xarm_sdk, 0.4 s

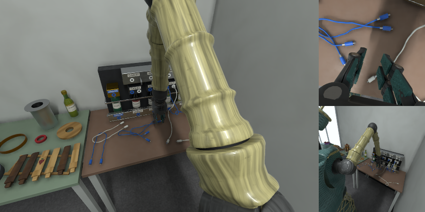R 634 -524 128, 13 -7 -99, -45 -89 1, 35. Base. Head -42 37. Camera 115 -59 762, 59 -53 -60, -67 -74 0
arm.set_servo_cartesian([634.3, -523.8, 128.2, 179.7, -8.4, -26.6])
arm.set_gripper_position(262)
base.move(0.0, 0.0, 0.0)
head.move(-42.1, 37.0)

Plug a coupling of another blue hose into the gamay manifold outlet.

arm.set_servo_cartesian([666.4, -536.6, 115.8, 179.7, -7.3, -62.0])
base.move(-0.1, 0.0, 0.0)
head.move(-41.9, 37.0)
